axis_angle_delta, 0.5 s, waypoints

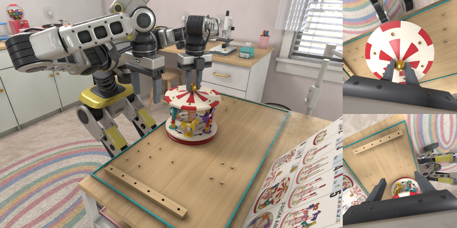R 385 -270 240, 0 0 -100, -99 13 0, 76. L 423 -55 200, 0 0 -100, 56 83 0, 27. Base. Camera 793 -739 527, -49 72 -50, 83 56 0

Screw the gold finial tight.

right position: 0.0 0.0 0.0
left position: 0.0 0.0 0.0; rotation: 0.00 0.00 -1.00 15.7; gripper: 1.9
base: 0.0 0.0 0.0
